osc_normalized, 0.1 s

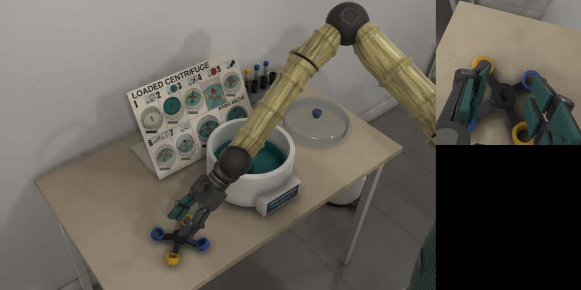R 807 -16 84, 49 51 -71, 72 -70 0, 54. Base. Camera 508 734 1146, 19 -70 -69, -96 -27 1

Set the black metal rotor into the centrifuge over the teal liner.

[0.021, 0.020, -0.056, 0.000, 0.000, 0.000, 0.03, 0.000, 0.000, 0.000]
